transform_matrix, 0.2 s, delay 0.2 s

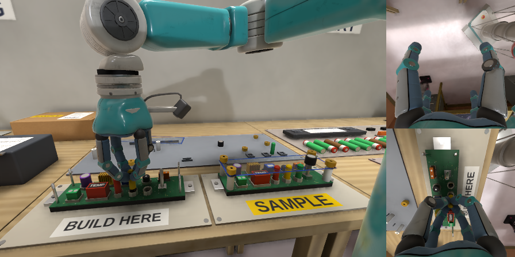R 382 -164 908, 0 0 -100, -12 99 0, 4, tips 0 -8 122, 9 0 121, 0 9 122, -9 0 122. L 311 398 1148, 0 0 -100, 0 -100 0, 126, tips 0 73 123, 73 0 123, 0 -73 123, -73 0 123. Base. Head -46 17. Camera 142 -67 1058, 67 -69 -29, -72 -70 0
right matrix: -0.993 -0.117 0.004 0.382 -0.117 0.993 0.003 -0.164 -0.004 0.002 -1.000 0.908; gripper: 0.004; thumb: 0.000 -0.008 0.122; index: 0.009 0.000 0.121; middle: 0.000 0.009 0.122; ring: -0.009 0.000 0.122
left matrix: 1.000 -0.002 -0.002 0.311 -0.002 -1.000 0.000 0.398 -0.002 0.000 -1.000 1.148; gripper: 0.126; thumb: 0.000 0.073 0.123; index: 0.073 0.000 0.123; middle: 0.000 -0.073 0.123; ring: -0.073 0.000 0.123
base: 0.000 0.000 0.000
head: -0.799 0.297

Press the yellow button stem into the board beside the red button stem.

right matrix: -0.993 -0.117 0.003 0.383 -0.117 0.993 0.003 -0.164 -0.004 0.003 -1.000 0.903; gripper: 0.000; thumb: 0.000 0.013 0.106; index: -0.020 0.000 0.098; middle: 0.000 -0.021 0.098; ring: 0.020 0.000 0.099
left matrix: 1.000 -0.002 -0.001 0.311 -0.002 -1.000 0.000 0.398 -0.001 0.000 -1.000 1.148
